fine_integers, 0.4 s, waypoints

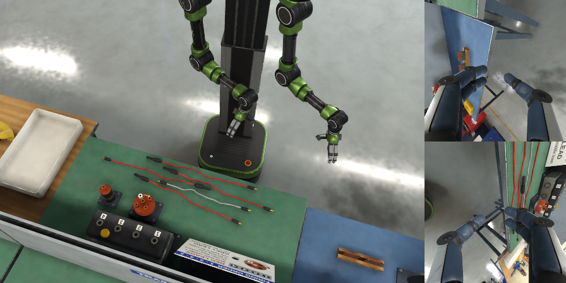R 384 26 124, 61 -31 -73, 73 -14 67, 34, tips 0 -26 146, 12 25 146, -12 25 146. L 420 553 103, 65 14 -75, -75 -6 -66, 28, tips 0 23 145, 12 -22 147, -12 -22 147. Base. Camera 1490 155 1852, -51 -11 -85, -20 98 0
38385,2588,12436,19300,14749,4112,3385,0,-2637,14570,1151,2458,14640,-1151,2457,14640,41954,55345,10273,-18671,16646,-5582,2835,0,2350,14525,1151,-2196,14655,-1151,-2195,14655,0,0,0

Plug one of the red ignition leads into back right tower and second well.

35399,2465,8243,19604,15142,1819,3423,0,-2655,14575,1152,2483,14647,-1152,2482,14647,40312,53709,8096,-17475,19300,-4802,2844,0,2376,14532,1151,-2152,14610,-1152,-2152,14610,0,-1,0
